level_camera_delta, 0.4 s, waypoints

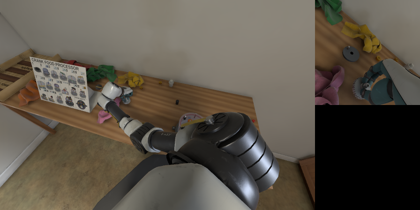R -219 634 535, 0 100 0, 29 0 96, 10, tips 16 34 124, 23 60 125, 6 58 126, -10 41 58, -21 40 53. Base. Head -43 53. Camera 690, 0 80 61, 100 0 0

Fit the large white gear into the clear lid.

R528417499500500500490t500510497i499496499m500494497r499501499l500501499 B500500500 E501500
